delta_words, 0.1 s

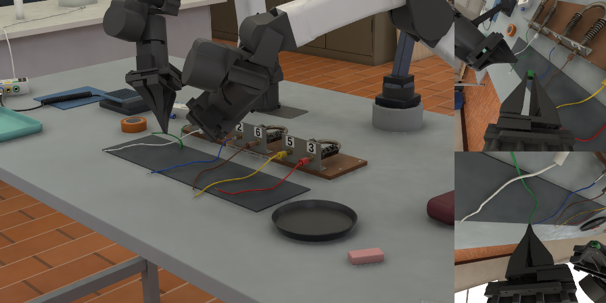R -131 415 1327, 5 86 -51, 97 -16 -18, 0. L -29 361 1250, -42 58 70, 68 71 -18, 11. Camera 1293, -1 33 94, 100 4 0

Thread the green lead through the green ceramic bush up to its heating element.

R left 13 down 3 away 2 tipaway 3 cw 8 tipright 1 L right 0 tipaway 0 close 3
